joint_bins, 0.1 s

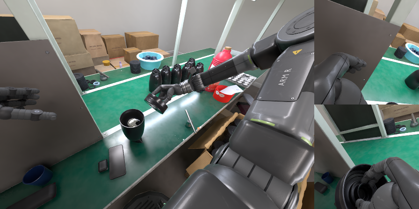R joints -8 129 -27 113 40 50 117, 385 -296 270, -16 85 -50, 98 18 0, 29, tips 16 25 124, 23 68 126, 5 70 125, -10 43 56, -22 42 51. L joints 79 38 -37 137 58 -89 116, 412 38 421, 20 -82 -54, -97 -24 0, 96, tips 15 12 123, 21 -106 124, 4 -106 125, -13 -107 122, -28 -104 102. Torso joints 229. Camera 110 -55 601, 55 -49 -68, -62 -78 6

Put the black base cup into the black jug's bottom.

120 121 136 126 131 132 132 39 128 128 128 128 128 128 128 128 128 128 128 128 128 128 128 121 117 117 128 108 131 136 255 128 128 128 128 128 128 128 128 128 128 128 128 128 128 128 128
